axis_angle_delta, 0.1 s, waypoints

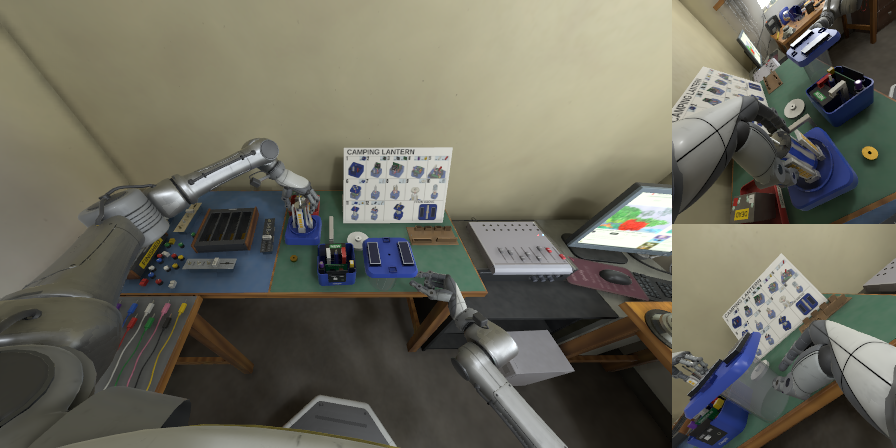R 517 -182 72, 33 92 -21, 94 -34 0, 4, tips 16 36 134, 17 65 136, 7 47 80, -11 44 72. L 699 215 150, 0 0 -100, -13 99 0, 56, tips 13 -14 134, 26 -86 135, 7 -86 135, -11 -47 60. Base. Head 8 46. Camera 135 11 683, 69 10 -72, 14 -99 0

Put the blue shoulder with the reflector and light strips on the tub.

right position: 0.0 -0.1 0.0; gripper: 0.3; thumb: -0.1 0.0 0.0; index: 0.0 0.0 0.0; middle: 0.0 0.0 -0.1; ring: 0.0 0.0 0.0
left position: -0.1 -0.1 1.7; gripper: 4.2; thumb: 0.0 -1.8 -0.2; index: -0.1 0.9 -0.1; middle: 0.0 0.9 -0.2; ring: 0.0 0.0 0.0
base: 0.0 0.1 0.0
head: -0.2 0.3
